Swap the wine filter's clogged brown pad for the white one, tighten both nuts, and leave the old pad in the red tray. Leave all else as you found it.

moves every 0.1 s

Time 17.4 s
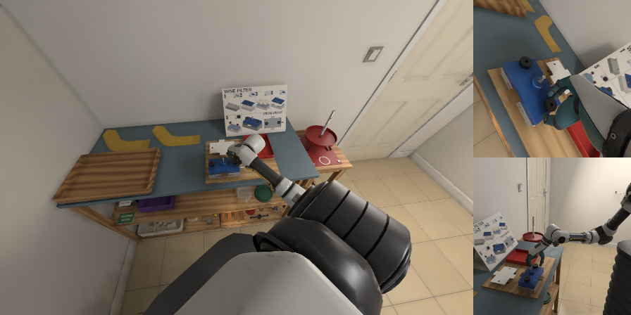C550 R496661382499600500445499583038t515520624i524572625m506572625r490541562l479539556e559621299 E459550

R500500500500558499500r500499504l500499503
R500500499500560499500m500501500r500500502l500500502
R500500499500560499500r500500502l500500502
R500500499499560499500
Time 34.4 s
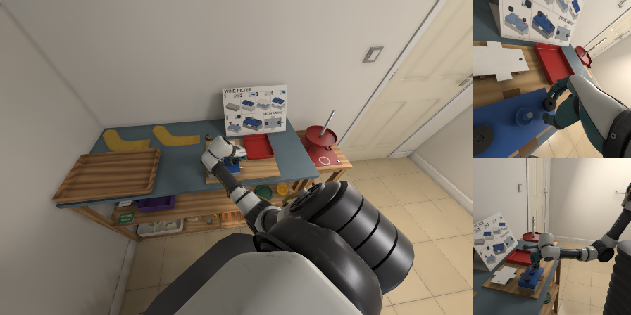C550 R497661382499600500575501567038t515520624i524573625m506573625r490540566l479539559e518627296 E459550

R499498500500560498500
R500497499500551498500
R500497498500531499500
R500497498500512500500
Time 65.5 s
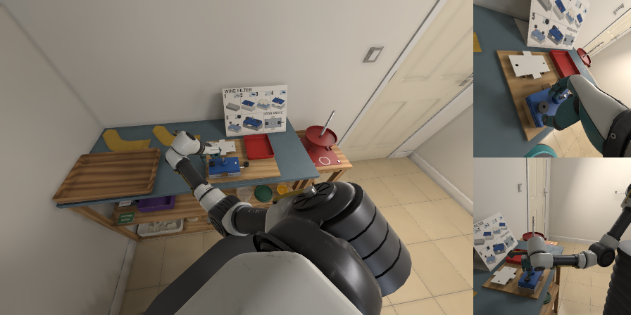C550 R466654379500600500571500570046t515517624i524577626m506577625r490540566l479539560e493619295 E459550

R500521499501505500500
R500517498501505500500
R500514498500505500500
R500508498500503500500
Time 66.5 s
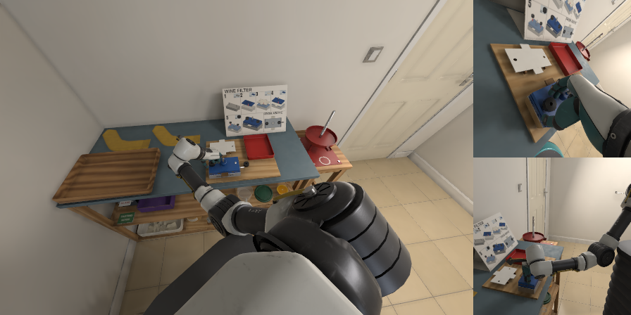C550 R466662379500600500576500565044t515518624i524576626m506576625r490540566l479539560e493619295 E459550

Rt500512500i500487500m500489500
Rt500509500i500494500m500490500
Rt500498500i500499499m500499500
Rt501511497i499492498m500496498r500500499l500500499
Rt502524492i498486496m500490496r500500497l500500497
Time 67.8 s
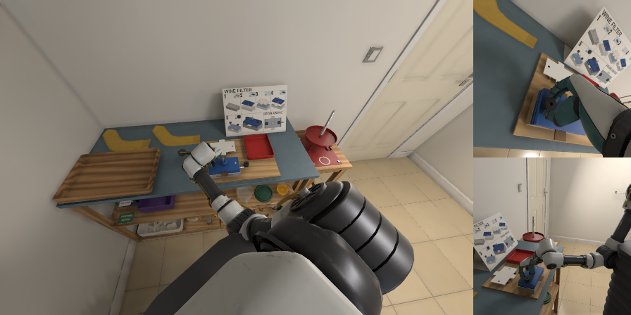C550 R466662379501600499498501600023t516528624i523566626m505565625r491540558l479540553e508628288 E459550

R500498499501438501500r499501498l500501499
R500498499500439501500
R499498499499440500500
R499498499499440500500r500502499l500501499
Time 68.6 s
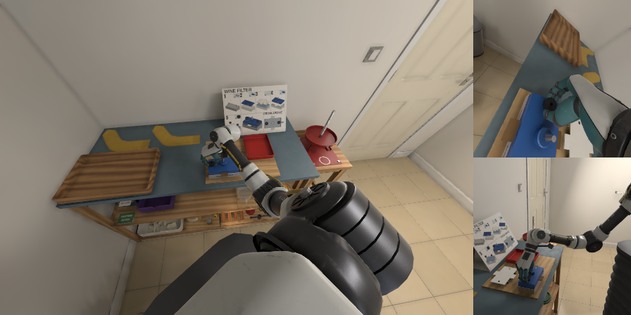C550 R466662379501600501400501494023t516527624i523566626m505565625r490542556l478542551e525619313 E459550

R500498499499442501500
R500498499499448500500
R499498498499455499500t500533486i498481493r500501499
R499498498499469499500
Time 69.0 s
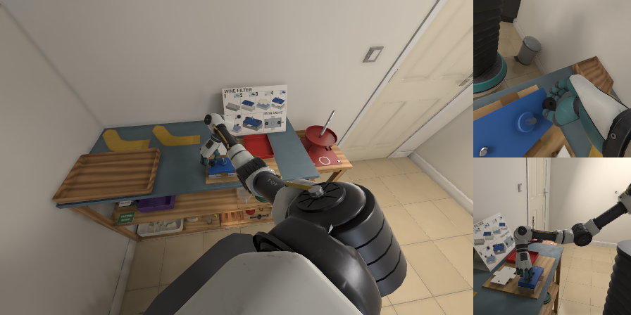C550 R466662379499600501427500432023t517528624i524566626m505564625r490543556l478542551e510606325 E459550

R500497498499483499500
Rt499532487
R500498497500498499500
hold
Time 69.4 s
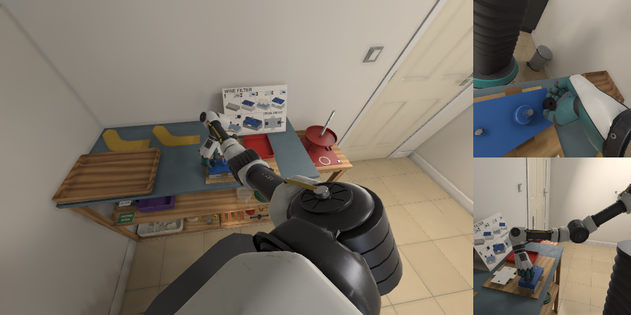C550 R466662379500600501438500422023t516528624i525565626m505565625r490543556l478542551e506601327 E459550

hold
hold
Rt500517495i498491497m500493497
R500498498500503500500t501500500i500500501m500499500
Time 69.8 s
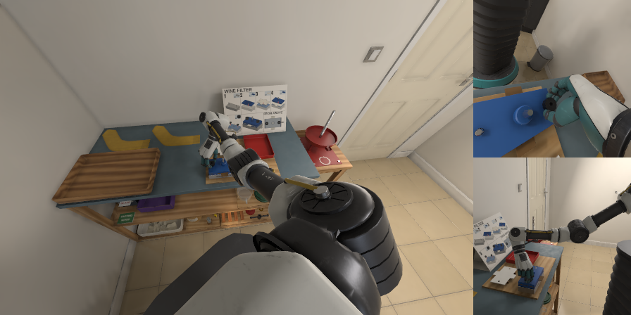C550 R466662379500600500438500422024t516527624i525566625m505565625r490543556l478542551e506601327 E459550

R500498499500516500500t500498500i500502500m500502500
R500498499500531500500t500497500i500504500m500504500
R501499498500541500500t499494500i500507499m500508500r500499502l500499501
R501499498500548500500i499506499m501506500r500498506l501497503
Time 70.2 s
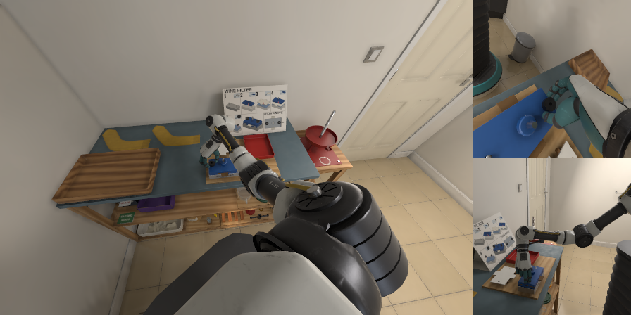C550 R466661379501600500412501452036t515521624i525572625m505571625r490542557l478541552e515610322 E459550

R501499498500555501500t500497500i499503500r500499504l500498505
R500498498500560501500t500501500r500497504
R499498497500562501500t500501500r500498504l500500502
R499498498500563500500l501500502
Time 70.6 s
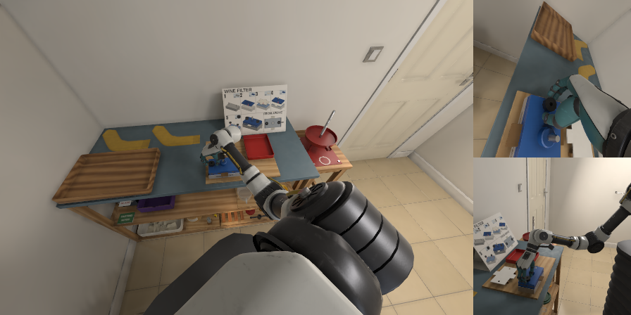C550 R466661378500600499404500527038t515520624i524573626m506573625r490539563l478539556e528622308 E459550

R499499499501562500500
R499499499501561500500r500500502l500500502
R499500499501561500500l500500502
R500500499501562499500r500501501
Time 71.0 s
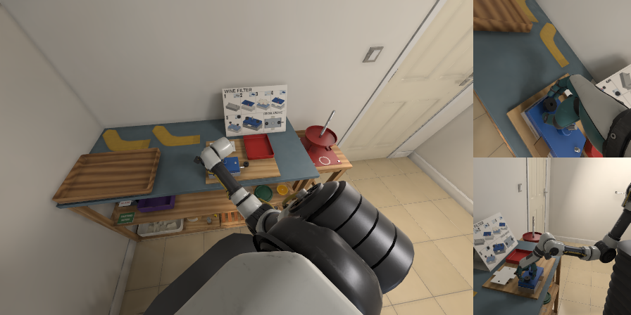C550 R466661379499600499453500588038t515520624i524573626m506573625r490539565l479539559e521629292 E459550

R500500499500562498500r500501501
R499499499500563498500l500500501
R499499500500563498500
R499498500500564498500
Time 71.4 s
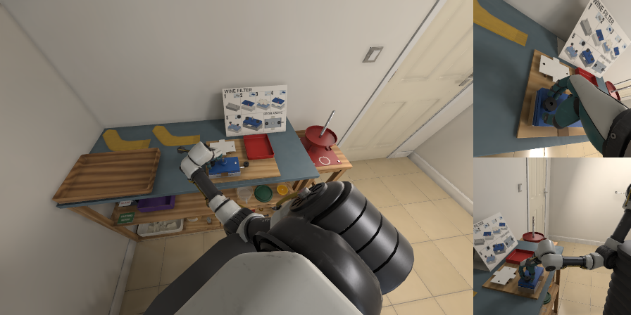C550 R467662379499600500532501595038t515520624i524573626m506573625r490540566l478539560e504627288 E459550

R499498499500563498500
R499497499501547498500
R500497498501525498500
hold
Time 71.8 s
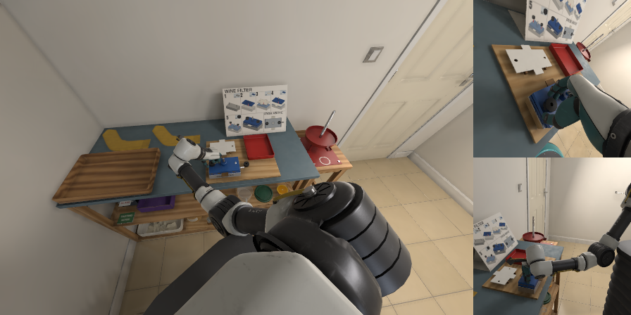C550 R467662379500600501576499565038t515520624i524573626m506573625r490540566l478539560e493619295 E459550

hold
R500498498499500500500
R499499499
hold
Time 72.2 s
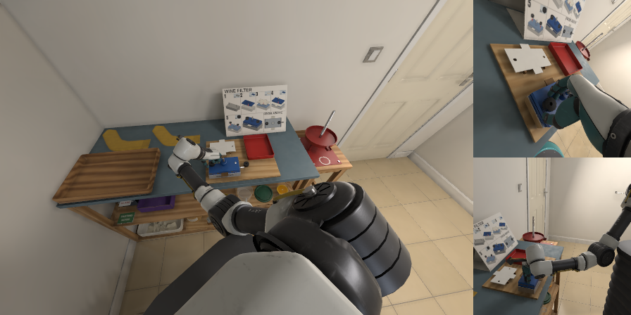C550 R466662379500600500576500565038t515520624i524573626m506573625r490540566l478539560e492619296 E459550

hold
Rt500505500i500494500m500496500
hold
Rt500505500i500494500m500496500
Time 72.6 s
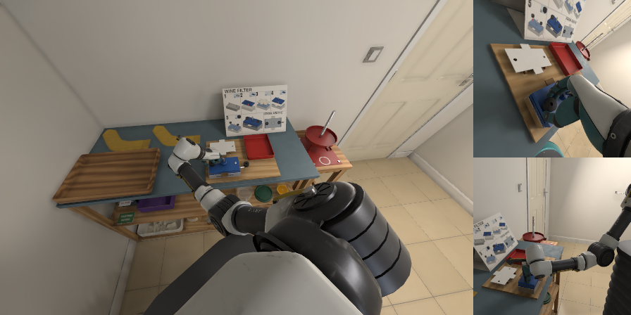C550 R466662379500600500576500565030t515524625i524568626m506570625r490540566l478539560e493619296 E459550

Rt500505500i500496500m500496500
Rt500501500i500498500m500498501
Rt500508498i499495498m500498499r500500499l500500499
Rt501515496i499492498m500495498r500500497l501500497
Rt501519494i499490497m500493497
R500498499500493500500m500493497r500500497l501501497
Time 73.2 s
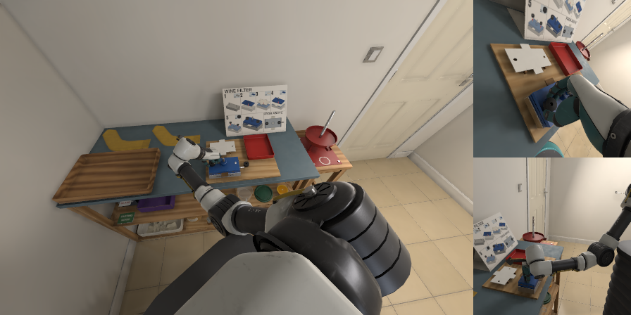C550 R466662379500600500576500565025t516527624i524566625m506567625r490540564l479539557e493619296 E459550

R500498499500472500500t501520494i498488497m500491497r500500497
R500498499500452500500l500500498
R501498499501439500500t502521494r500500497l500500498
R501498499501437500500t503524492i498487496m499490496l500500498
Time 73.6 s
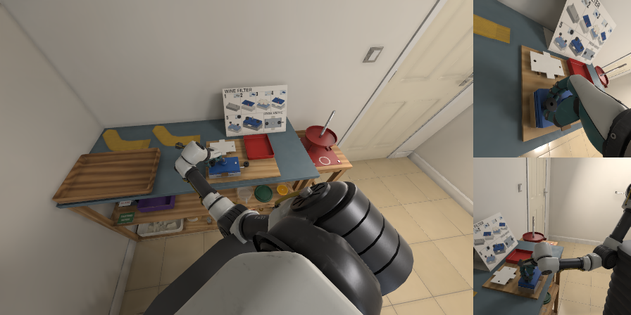C550 R466662379500600499534500594024t515527624i524566626m506567625r491540560l479540555e501625289 E459550

R501498499500436500500t503525492m499489496r500500497l500501498
R500498499500436500500l500501498
R500498499500438501500t501524492m500490497r499501498l500501498
R500498499500438501500
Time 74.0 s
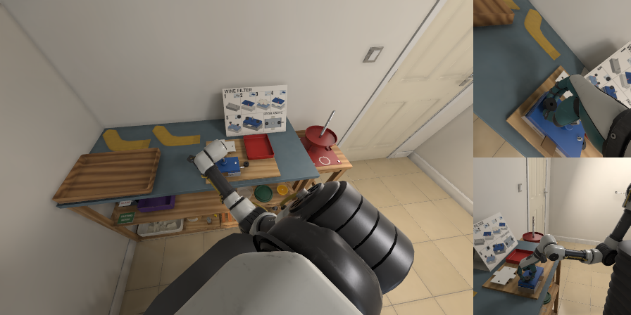C550 R466662379501600500454500589024t516527624i524566625m506566625r490540557l479541552e518629291 E459550

R500498499500438501500t500522493i499488496m500492497r500501499l500501499
R500498499500438500500t500520494i499489497m500493497r500502499
R500498499499438500500t500519494i499490497
R500498500499438500500t500518495
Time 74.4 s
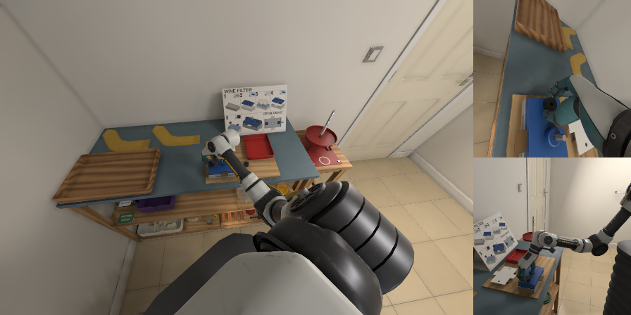C550 R466662379501600501404501528024t516527624i524566625m506567625r490542556l478542551e528624305 E459550

R500498500499438501500
R499498500499438501500t500519494
R499498500499444500500
R499498499499451500500
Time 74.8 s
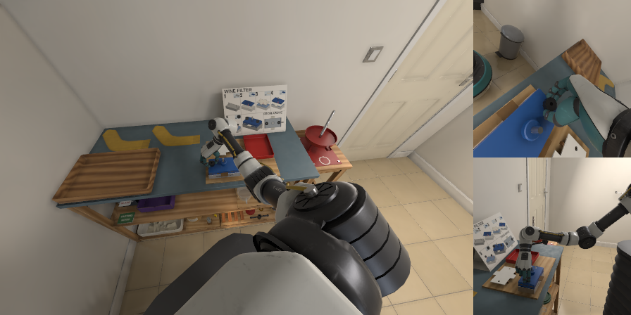C550 R466662379500600501412501453024t516527624i525566625m506567625r490542556l478542551e517612321 E459550

R499497499499457499500t500522493i498488497m500491497
R499497499499471499500t501523492i497487496m500490496
R499497498499486499500t501524492
Rt500523492
